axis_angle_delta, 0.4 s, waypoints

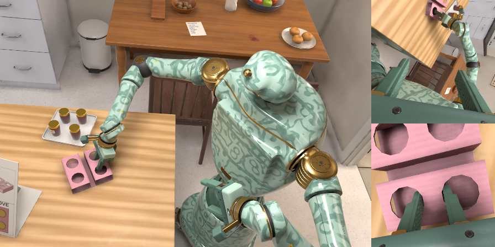R 533 -344 39, 35 -4 -94, -12 -99 0, 30. L 408 141 424, 5 -77 -64, -6 -64 76, 70. Base. Camera 778 403 1225, -44 -48 -76, -81 57 11

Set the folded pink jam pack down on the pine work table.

right position: 0.0 0.0 0.0; rotation: 0.74 -0.66 0.12 0.1; gripper: 6.0
left position: 0.0 0.0 0.0
base: 0.0 0.0 0.0
